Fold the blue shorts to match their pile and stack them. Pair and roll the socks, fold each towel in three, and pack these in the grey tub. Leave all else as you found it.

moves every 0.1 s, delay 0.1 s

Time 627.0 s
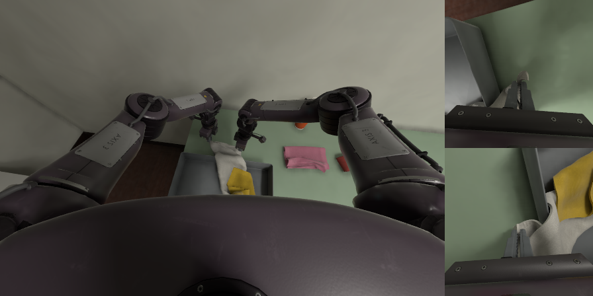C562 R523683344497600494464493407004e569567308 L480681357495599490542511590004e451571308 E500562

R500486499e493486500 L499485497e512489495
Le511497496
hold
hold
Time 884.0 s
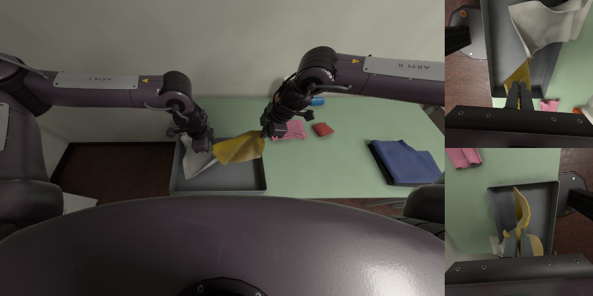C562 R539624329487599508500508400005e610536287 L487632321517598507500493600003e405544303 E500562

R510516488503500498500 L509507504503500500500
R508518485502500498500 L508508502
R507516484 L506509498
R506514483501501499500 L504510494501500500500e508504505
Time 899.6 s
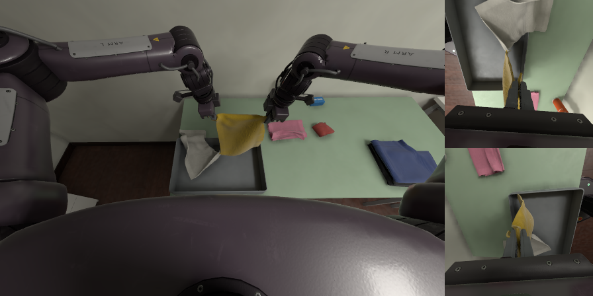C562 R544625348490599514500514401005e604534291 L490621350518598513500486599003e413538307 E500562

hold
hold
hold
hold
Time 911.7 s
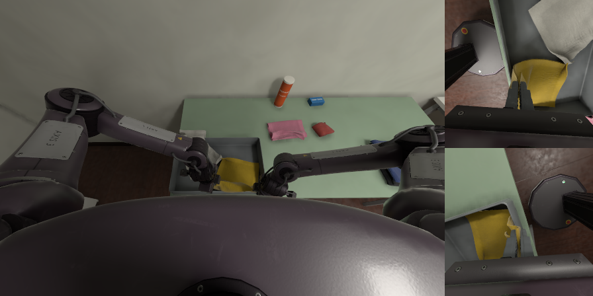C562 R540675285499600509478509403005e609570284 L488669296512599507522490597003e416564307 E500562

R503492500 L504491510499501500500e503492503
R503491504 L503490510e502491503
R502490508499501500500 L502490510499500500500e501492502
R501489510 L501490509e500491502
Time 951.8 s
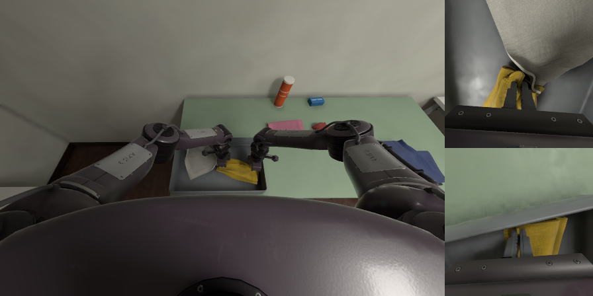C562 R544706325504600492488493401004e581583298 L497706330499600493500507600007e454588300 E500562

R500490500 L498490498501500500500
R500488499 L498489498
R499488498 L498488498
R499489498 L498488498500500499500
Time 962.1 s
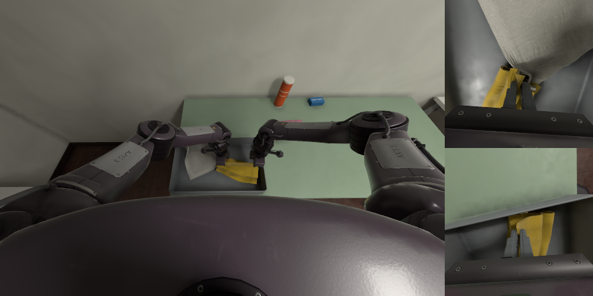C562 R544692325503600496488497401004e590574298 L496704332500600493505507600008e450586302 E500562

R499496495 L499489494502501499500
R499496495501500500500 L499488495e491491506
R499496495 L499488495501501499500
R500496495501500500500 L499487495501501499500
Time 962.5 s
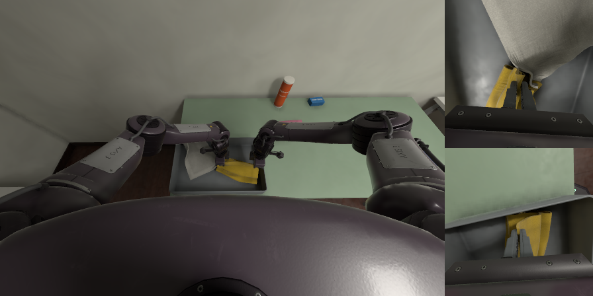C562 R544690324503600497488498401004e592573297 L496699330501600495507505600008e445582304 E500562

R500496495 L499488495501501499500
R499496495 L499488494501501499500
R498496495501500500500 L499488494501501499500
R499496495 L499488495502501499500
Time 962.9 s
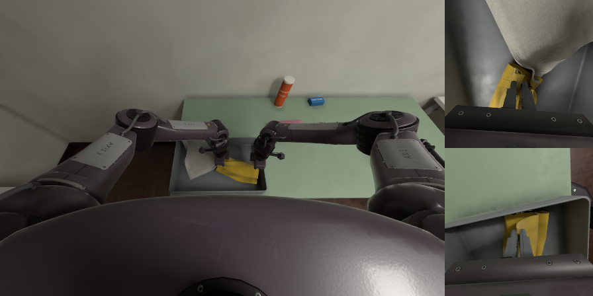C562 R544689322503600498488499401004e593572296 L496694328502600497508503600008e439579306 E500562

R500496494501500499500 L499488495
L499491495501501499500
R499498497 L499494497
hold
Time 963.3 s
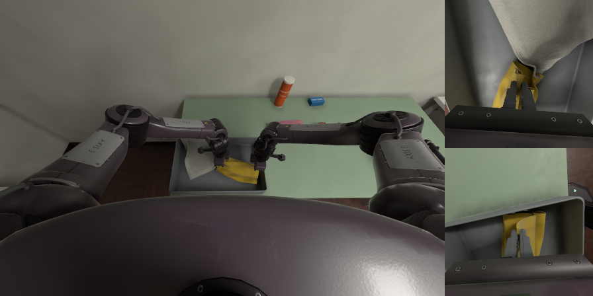C562 R544688321504600500488500401004e594572296 L496690327503600499509501600008e436578307 E500562

L499498499
hold
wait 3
R499496499 L499496499
R499492498 L499493500501501500500
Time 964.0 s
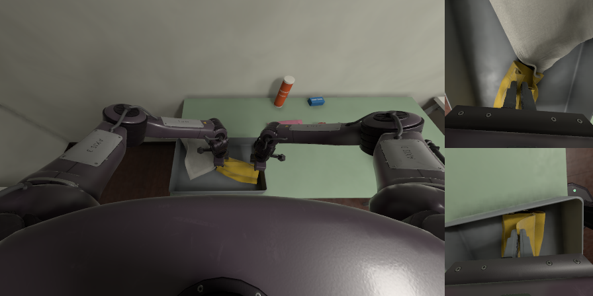C562 R544688320504600499488500401004e594572296 L496689326504600499510501600008e435577307 E500562

R499488498501501500500 L499489500
R499486499 L499487500500502500500
R499485499500501500500 L499486500500502500500
R499485498500502500500 L499485500500502500500
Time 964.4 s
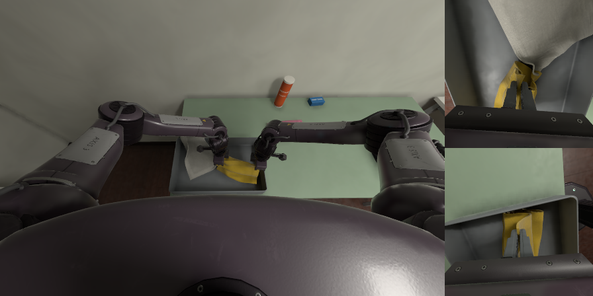C562 R544682320504600500487501401004e597569295 L496685327503600500512500599008e434574308 E500562

R499485498 L499485500500502500500
R499485498500501500500 L499486501500502500500e499490503
R499486498 L499486501500502500500e499490503
R499486498500501500500e501491502 L499486500500502500500e499491503
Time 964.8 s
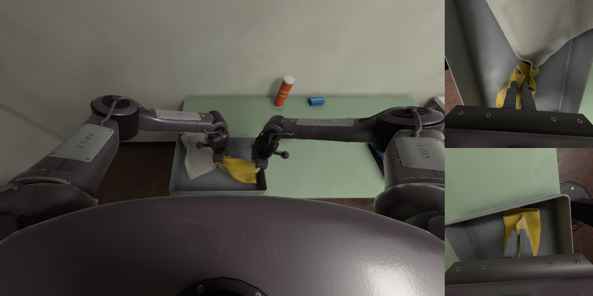C562 R543676320504600500485501401004e599567295 L496679328503600500514500599008e433570309 E500562

R498485499500502500500 L499485500500502500500
R499485498 L499486500500502500500
R499488498 L499489500
R499492499 L499492499500501500500
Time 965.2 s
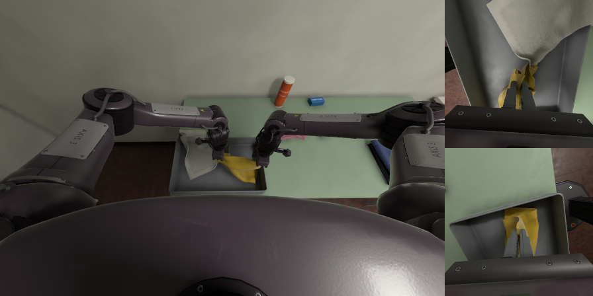C562 R543670319503600500483500401004e600563295 L496673328503600499517500599008e431567310 E500562

R499496499 L499496499
hold
hold
hold
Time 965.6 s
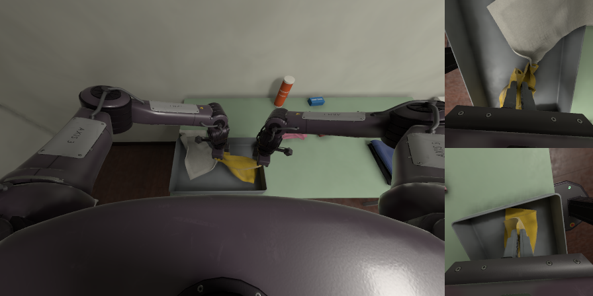C562 R543669319503600500483500401004e600563295 L496671328503600499517500598008e431566310 E500562

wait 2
R499501498500501500500 L499503498
R499504498 L499507497501499500500
R499507497 L499510497
R499508496 L499513496500499500500
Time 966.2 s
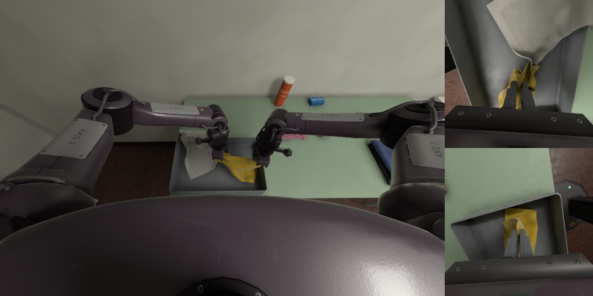C562 R543671319503600500482500402004e600564295 L496674328503600500516500599008e432568309 E500562

R500509496 L500514496
R500509496 L500514497500499499500
R499508496 L500514497
R499508495 L499514497
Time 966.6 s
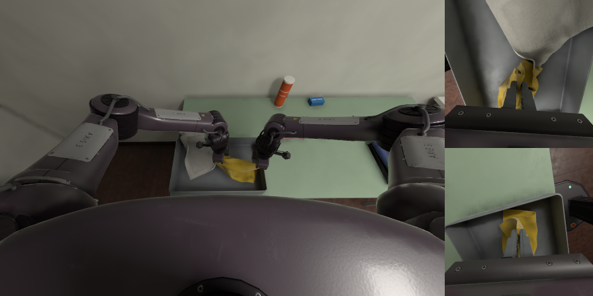C562 R543675318503600500482500402004e599566294 L496681327504600499515500599008e433572308 E500562

R499508495 L500514496501500500500
R499508496 L499514498
R499508496 L499514498
R499508496 L499514498
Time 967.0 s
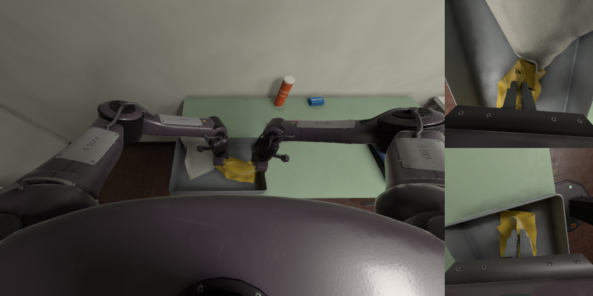C562 R543679316503600500482500402004e598568294 L496688326504600500515499599008e435576307 E500562

R498508496 L500514498
R496507496 L500515498500501500500
R496507495 L500515498500502500500
R496507495 L500514498e510505498
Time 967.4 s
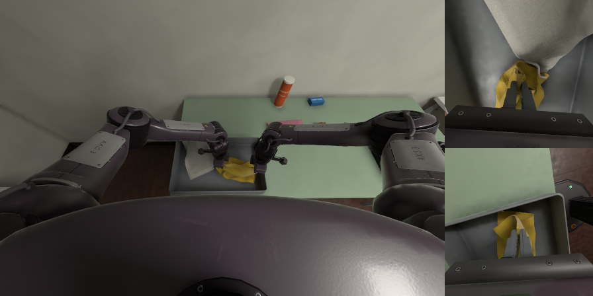C562 R542683315503600500482500402004e597571294 L496695326503600500516500599008e438580305 E500562

R496505496 L500510499501502500500
R497503497 L500506499
L499503499
hold
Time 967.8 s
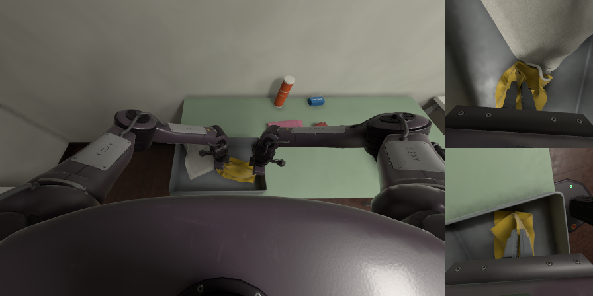C562 R541685314503600500482500402004e596572294 L497698326503600500518499598008e440581305 E500562

hold
hold
hold
L499499499500500500516
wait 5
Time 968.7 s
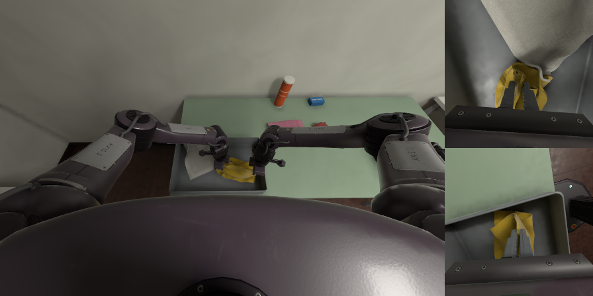C562 R541684314503600500482500402004e596572294 L497698326503600500517499598024e440581305 E500562

hold
hold
hold
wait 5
L499499499500500499476
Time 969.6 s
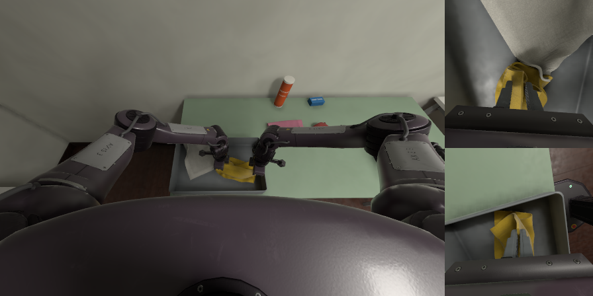C562 R541684314503600500482500402004e596572294 L497698326503600500518499598024e440581305 E500562

hold
L499499499500500500500
hold
hold
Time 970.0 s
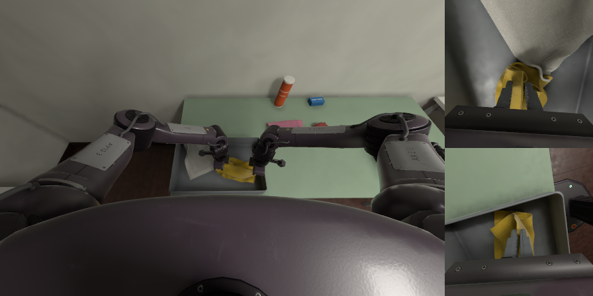C562 R541684314503600500482500402004e596572294 L497698326504600500518499598009e440581305 E500562

hold
hold
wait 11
R499497499 L499496498
R499495499 L499492498
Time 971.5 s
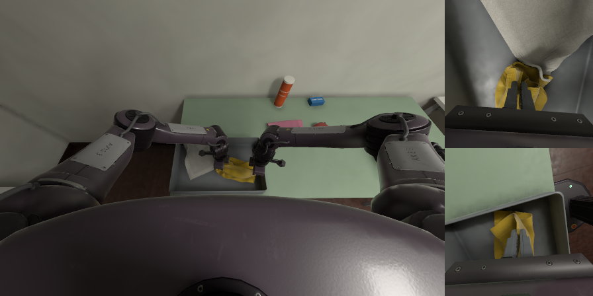C562 R541684314503600500482500402004e596572294 L497698326504600500518499598005e439581305 E500562

R500493500 L499488499
R500491500 L499485499
R500490500 L499484499499500500500
R501490500 L499484498
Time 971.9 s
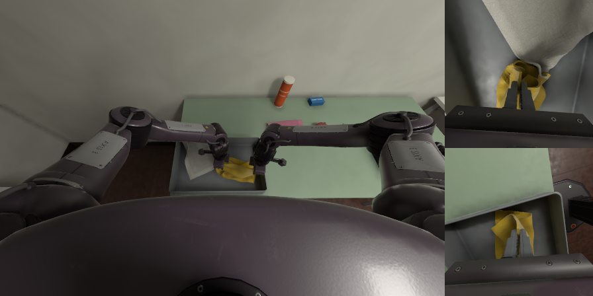C562 R541681314503600500482500402004e598570294 L496692326504600500518499598005e437578306 E500562

R500490499e501493502 L499484498
R500491499 L499484498
R500490500 L498484498
R500490500 L498484499
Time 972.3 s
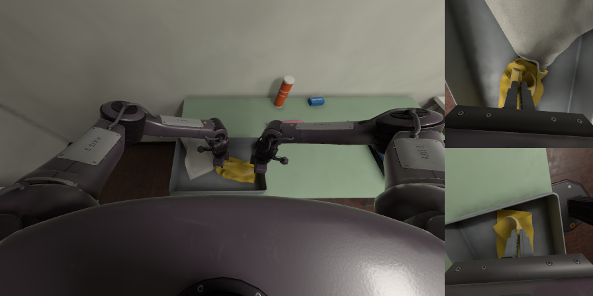C562 R542677314503600500482500402004e599567294 L496686325504600499518500598005e434574308 E500562

R500490499 L499484498
R500491499 L499485498
R500493499499499500500 L499488499
R500495499 L499491499
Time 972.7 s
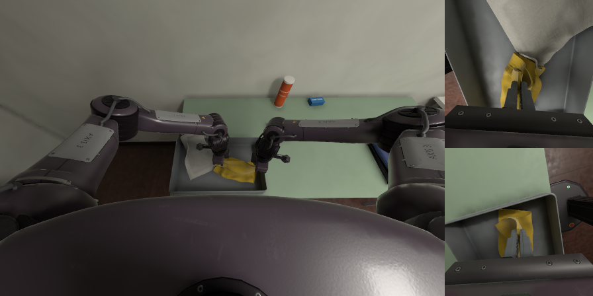C562 R542674315503600500482500402004e600566294 L496679325504600500517500598005e432571309 E500562

R500497500500500500500 L499495499
hold
hold
hold
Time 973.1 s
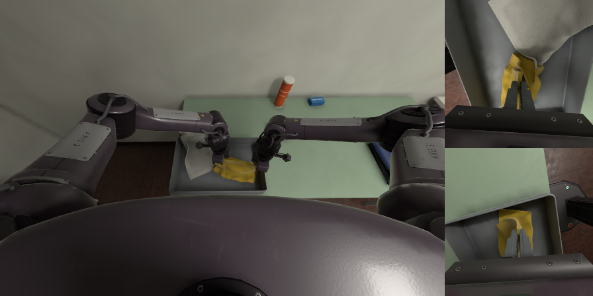C562 R542673315503600499483500402004e600565294 L496678325504600499517500598005e432571309 E500562

hold
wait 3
R499496498 L499495498
R499492497 L499490497500501500500
R499488497501501501500 L499485497
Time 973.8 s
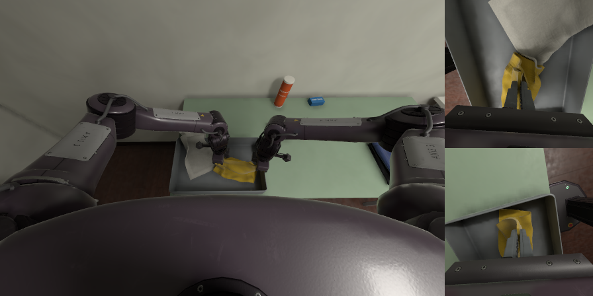C562 R542672314503600499483500402004e601565294 L496676325504600499518500598005e431570309 E500562

R499486496 L498482496499501500500e497488503
R500485496500501501500 L498481495
R499485496500501501500 L499481495500501499500
R499485495500501501500 L499481495500501499500
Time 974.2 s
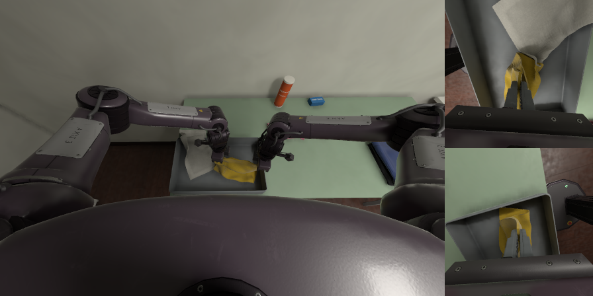C562 R542666313501600500481500402004e603562292 L496669323504600499519500598005e428565310 E500562

R499485495500501501500 L498481494
R499484495501501501500 L498481494499501500500
R499484493501501501500 L498481494500501499500
R499484493500501501500e506491497 L498482494500501499500
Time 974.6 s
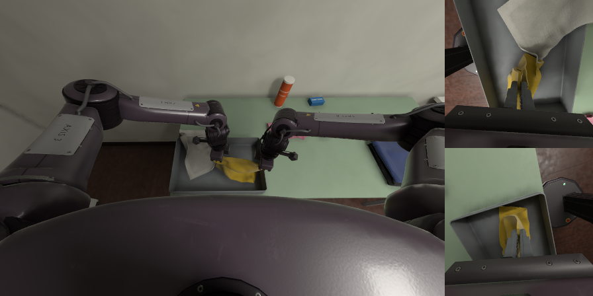C562 R542659311500600501480500402004e607560290 L496661322505600499520500598005e425561310 E500562

R499484494500501501500e506491497 L498482494
R499484494500500501500e505492497 L498481494499501499500
R499484494500500502500 L498482494
R498484493 L498482494500500499500
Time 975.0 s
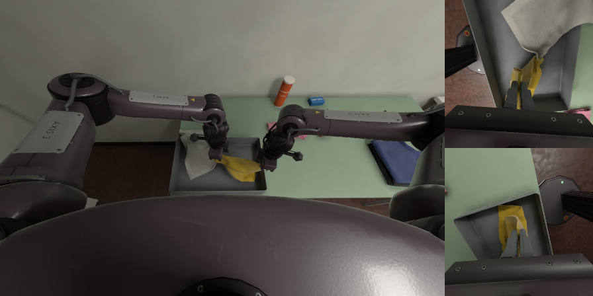C562 R542652309497600501479500402004e609556287 L495653319506600498521501598005e422557310 E500562

R498484493501500501500 L498482493500500498500
R499483492501500502500 L497482492
R498483492 L498482492499500498500
R498483492500500502500 L498482492499500498500
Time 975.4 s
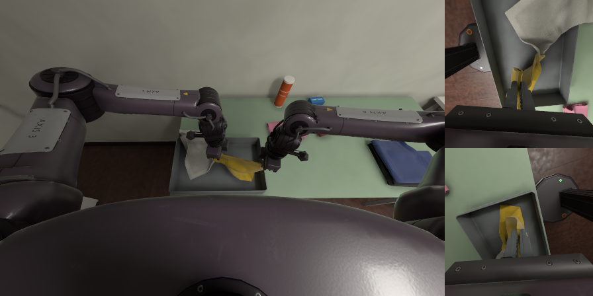C562 R542645306494600502479500402004e612553285 L494645317508600498521500598005e419554309 E500562

R497483491500500502500 L497483492499500498500e492490498
R497482490500500502500 L497483492499500498500e492484498
R497483491501500502500 L497484492499501497500e492481498
R498487492501500502500 L498487493e494485498
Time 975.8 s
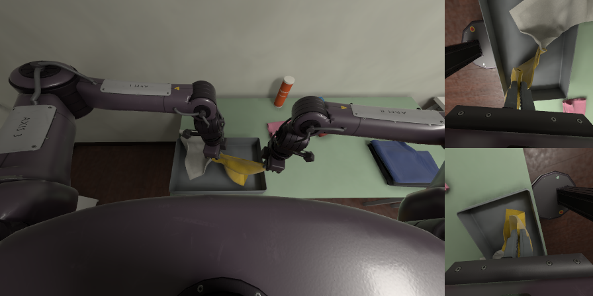C562 R541639303491600502479500402004e615551281 L494639314511599497521501598005e415549308 E500562

R498490494 L498491494500500499500
R499494497 L499494497500500499500
hold
hold
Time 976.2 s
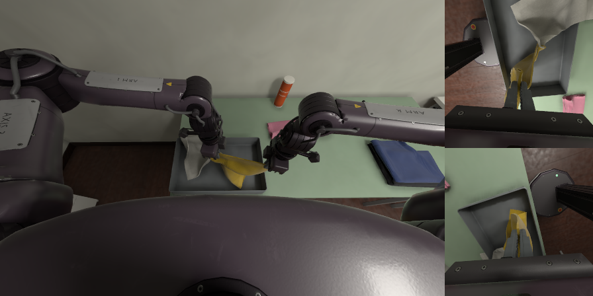C562 R540634302490599503479501402004e616550280 L493634313513599497522500598005e413546308 E500562

hold
hold
hold
hold
